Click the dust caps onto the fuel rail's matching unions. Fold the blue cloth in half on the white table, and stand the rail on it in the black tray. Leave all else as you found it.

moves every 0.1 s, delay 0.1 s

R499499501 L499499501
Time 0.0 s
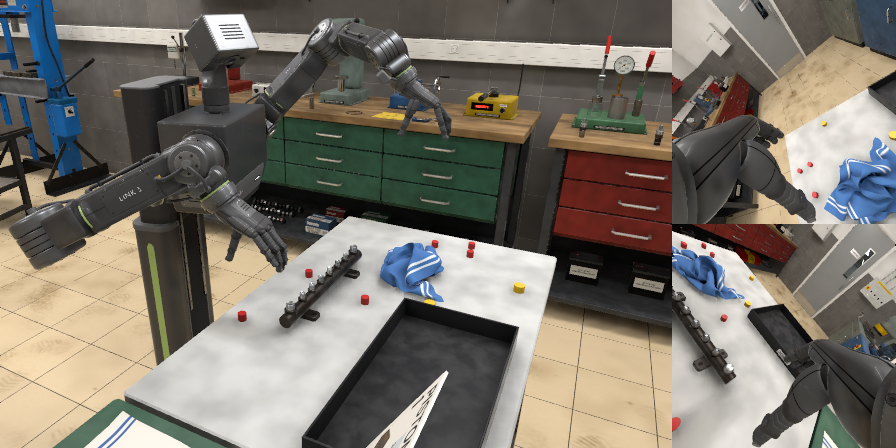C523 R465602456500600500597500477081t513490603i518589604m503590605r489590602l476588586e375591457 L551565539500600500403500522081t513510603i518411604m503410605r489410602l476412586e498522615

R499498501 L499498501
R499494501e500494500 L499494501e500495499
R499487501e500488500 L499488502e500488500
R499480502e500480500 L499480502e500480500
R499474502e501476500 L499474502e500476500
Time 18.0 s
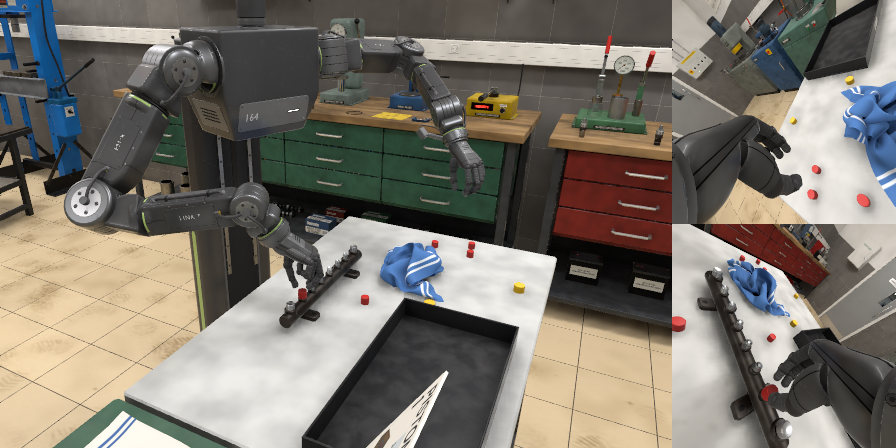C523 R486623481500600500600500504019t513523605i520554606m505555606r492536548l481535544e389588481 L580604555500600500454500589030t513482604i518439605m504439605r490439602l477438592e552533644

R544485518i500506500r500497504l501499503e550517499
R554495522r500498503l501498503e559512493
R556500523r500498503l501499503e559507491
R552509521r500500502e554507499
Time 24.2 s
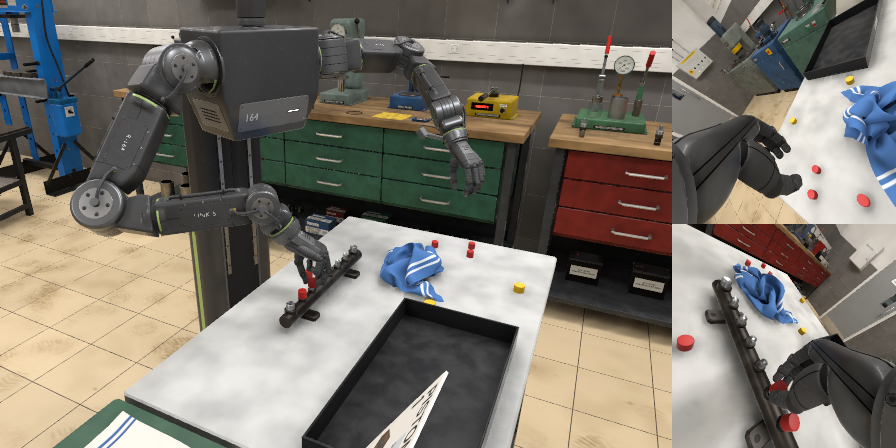C523 R488631489500600500600500504010t513528605i520549606m506552606r491536549l482535544e392586476 L580604556500600500454500589030t513482604i518439605m504439605r490439602l477438592e552533644

R499510500t501516495i499494498m499491496r500500499l500500499
R499509500
R499508500t501517495
Rt501518493i499495498m500491496r500501499
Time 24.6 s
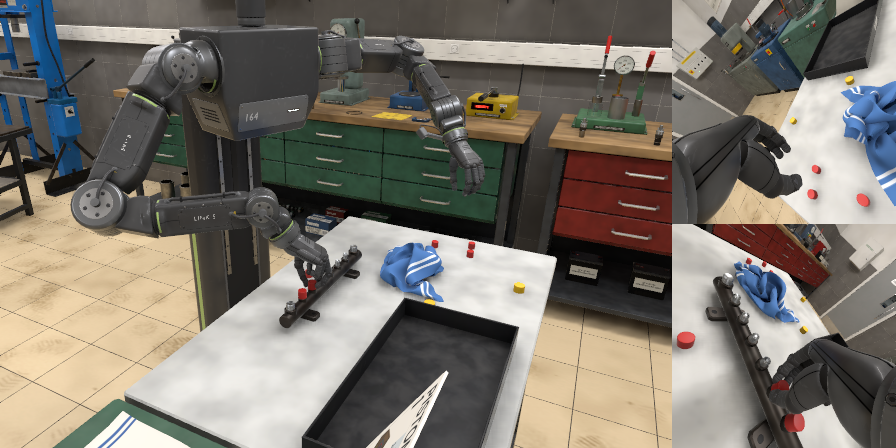C523 R488633490500600500600500504008t514528605i520547605m505551605r492535548l482535543e392587477 L580604556500600500454500589030t513482604i518439605m504439605r490439602l477438592e552533644

Rt500521492i499494498m500490496
Rt500521491
hold
Rt499519493i499496499m500491497
R499501499t498514495i499498499m500493498
R499498499t497512496i499499499m500494498
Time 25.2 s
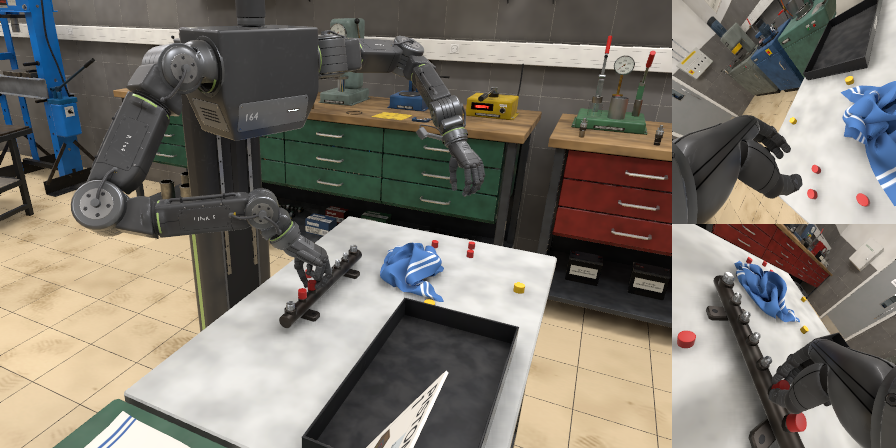C523 R488633490500600500600500504007t514529604i520546605m505551605r492536547l482535543e391587477 L580604556500600500454500589030t513482604i518439605m504439605r490439602l477438592e552533644

R499496499t497510497i499500500m500495499
R499495499t497508498m500496499
R499495499t497507498i500499500
Ri500499500
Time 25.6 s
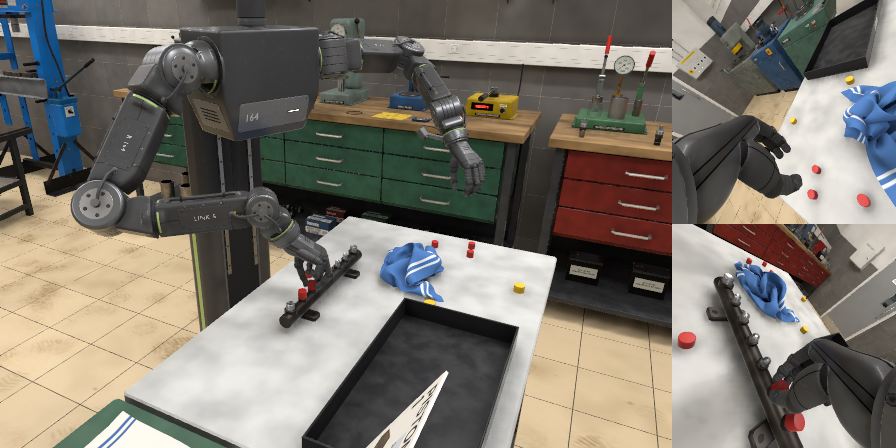C523 R488632490500600500600500504009t514528605i520548605m505552606r492536547l482535543e391587477 L580604556500600500454500589030t513482604i518439605m504439605r490439602l477438592e552533644

Rt497506498r500499501l501500501
R500497500m501496499
Rr500499502l501500502
Rt498504499i500499500m500497499r500500501l500500501
R499496500t499502500i500500499m499499500r500500499l499500500
R499493500t500500499i500501500m499501500l500500499
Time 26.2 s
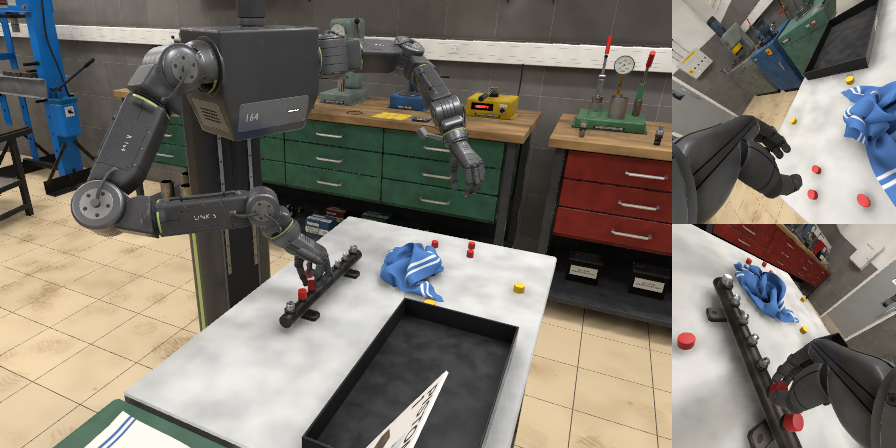C523 R488632490500600500600500504011t513527605i520548606m505552606r492535549l482535545e391587477 L580604555500600500454500589030t513482604i518439605m504439605r490439602l477438592e552533644

R499489500t500499500i500502500m500502500
R499485500i500502500m500502499
R499476504500498500500t500498500i500503500m500503499
R498468509500495500500t500494500i500508500m500506500r500499502l500500501
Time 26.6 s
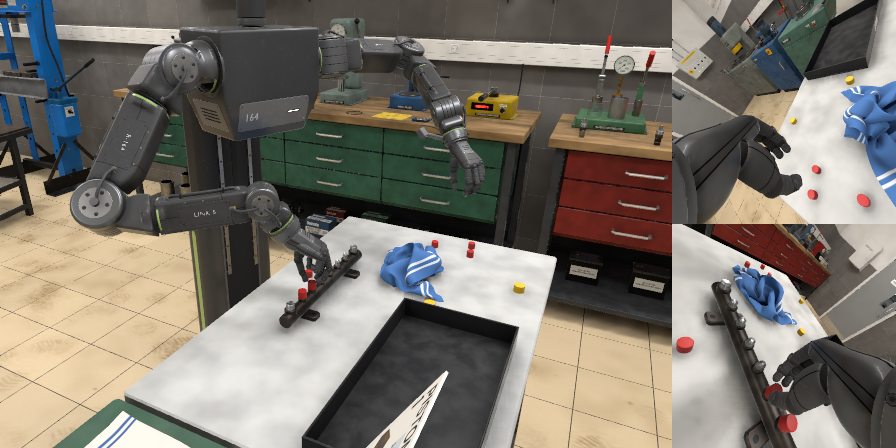C523 R488628490500600500600500504014t513526605i520551606m505554606r492535548l482535544e392586475 L580604556500600500454500589030t513482604i518439605m504439605r490439602l477438592e552533644

R497473517500489500500t500492500i500510500m500507500r500499505l500500503
R496483522500484500500m500505500l500499503
R496494527500480500500r500499503
R496498529501479500500r500499502l501498503
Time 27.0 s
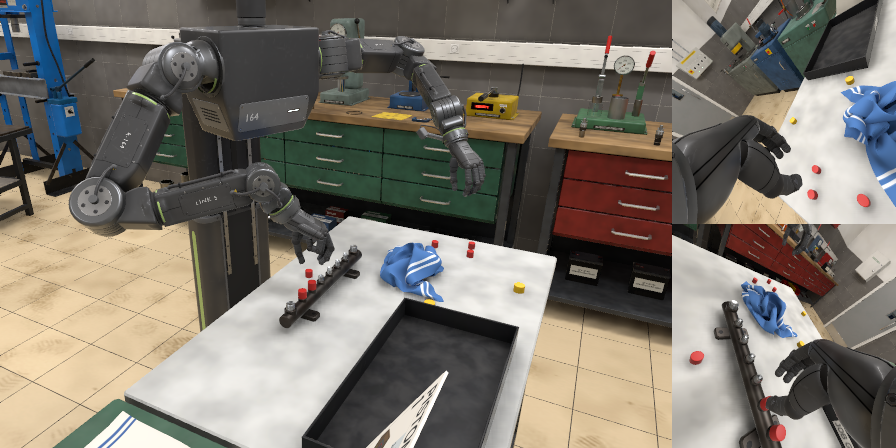C523 R488620497500600499598500521030t513518605i520561606m505561606r492534552l482534547e394584473 L580604556500600500454500589030t513482604i518439605m504439605r490439602l477438592e552533644

R496499531501479500500r500500502
R496499531501479500500i499500500r500500502
R495500531500478500500l500500501
R495500530500478500500r500500501
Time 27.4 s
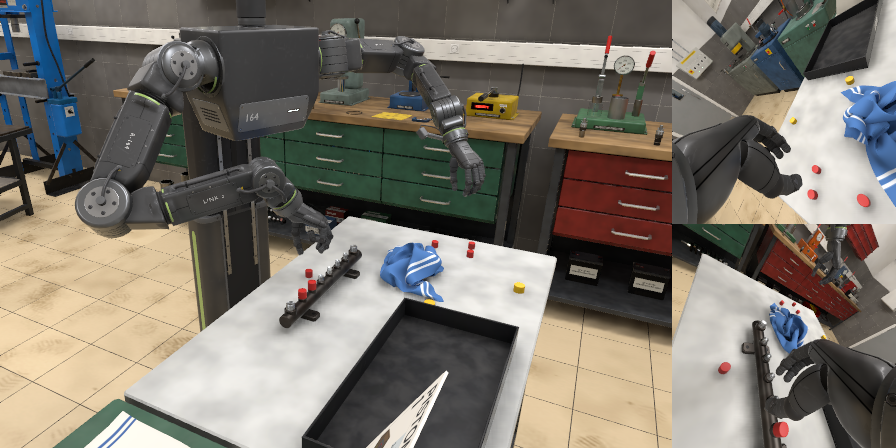C523 R487620507500600499589500546031t513518605i520561605m505561606r492533555l482532549e397585472 L580604556500600500454500589030t513482604i518439605m504439605r490439602l477438592e552533644

R495501529501479500500
R496503527501479500500l500500501
R496510525501481500500
R497517523500483500500
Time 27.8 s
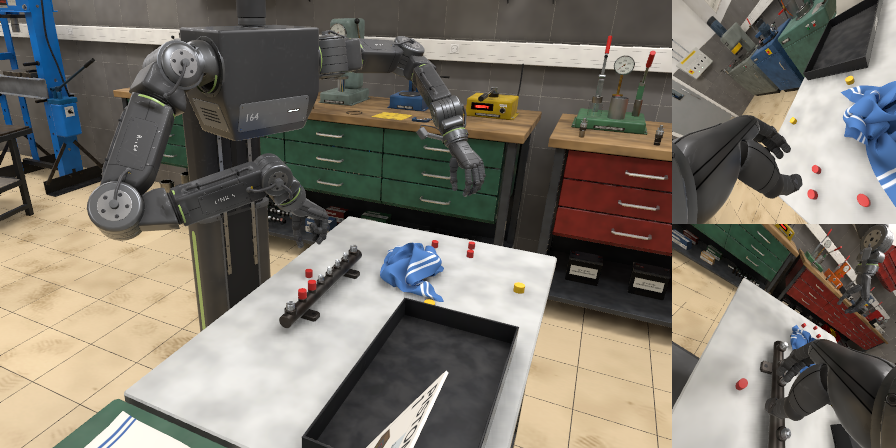C523 R486620516500600500576500565031t513518605i520561605m505561606r492534555l482532550e402587472 L580604556500600500454500589030t513482604i518439605m504439605r490439602l477438592e552533644

R497524517500489500500
R498526511
R498520505
hold
